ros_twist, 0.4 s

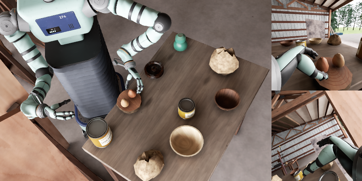R 530 5 280, -19 97 -11, 92 22 32, 81, tips 13 -10 103, 18 89 104, 3 90 105. L 370 278 63, 62 -39 -68, -66 -72 -19, 63, tips 13 -1 105, 18 -77 106, 3 -77 105. Camera 1201 325 1318, -55 -2 -84, 17 97 -14

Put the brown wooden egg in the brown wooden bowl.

right_twist: {linear: {x: 0.000, y: 0.000, z: 0.000}, angular: {x: 0.00, y: 0.00, z: 0.00}}
right_gripper: {position: 0.081}
right_thumb: {thumb_x: 0.000, thumb_y: 0.000, thumb_z: 0.000}
right_index: {index_x: 0.000, index_y: 0.000, index_z: 0.000}
right_middle: {middle_x: 0.000, middle_y: 0.000, middle_z: 0.000}
left_twist: {linear: {x: 0.019, y: -0.012, z: -0.021}, angular: {x: 0.00, y: 0.00, z: 0.00}}
left_gripper: {position: 0.042}
left_thumb: {thumb_x: 0.000, thumb_y: -0.029, thumb_z: 0.000}
left_index: {index_x: 0.000, index_y: 0.026, index_z: 0.000}
left_middle: {middle_x: 0.000, middle_y: 0.026, middle_z: 0.000}
